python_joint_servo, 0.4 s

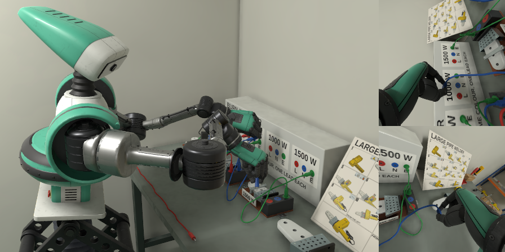R joints 96 38 -93 112 46 -96 110, 533 -112 966, 14 3 -99, 81 -57 10, 2, tips 14 34 125, 16 58 126, 7 44 67, -10 42 60, -22 41 54. L joints 45 37 -36 109 23 -56 -21, 635 154 997, 69 31 -65, -55 81 -19, 2, tips 13 -34 124, 16 -57 126, 6 -44 67, -10 -41 60, -22 -41 55. Torso joints 254. Base. Camera 74 -1190 1559, 21 92 -34, 97 -23 -2
right.servo_j([1.670, 0.659, -1.628, 1.952, 0.797, -1.671, 1.926])
right.gripper.move(0.002)
right.move_thumb(0.014, 0.034, 0.125)
right.move_index(0.016, 0.058, 0.126)
right.move_middle(0.007, 0.044, 0.067)
right.move_ring(-0.010, 0.042, 0.060)
right.move_little(-0.022, 0.041, 0.054)
left.servo_j([0.780, 0.642, -0.622, 1.894, 0.396, -0.972, -0.371])
left.gripper.move(0.002)
left.move_thumb(0.013, -0.034, 0.124)
left.move_index(0.016, -0.057, 0.126)
left.move_middle(0.006, -0.044, 0.067)
left.move_ring(-0.010, -0.041, 0.060)
left.move_little(-0.022, -0.041, 0.055)
torso.move(0.254)
base.move(0.000, 0.000, 0.000)

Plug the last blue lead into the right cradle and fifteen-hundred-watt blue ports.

right.servo_j([1.671, 0.659, -1.628, 1.953, 0.797, -1.672, 1.927])
right.gripper.move(0.000)
right.move_thumb(0.015, 0.041, 0.123)
right.move_index(0.017, 0.051, 0.124)
right.move_little(-0.021, 0.041, 0.054)
left.servo_j([0.778, 0.644, -0.621, 1.896, 0.397, -0.971, -0.371])
left.gripper.move(0.000)
left.move_thumb(0.014, -0.041, 0.123)
left.move_index(0.017, -0.052, 0.125)
left.move_little(-0.021, -0.041, 0.055)
base.move(0.008, 0.000, -0.016)
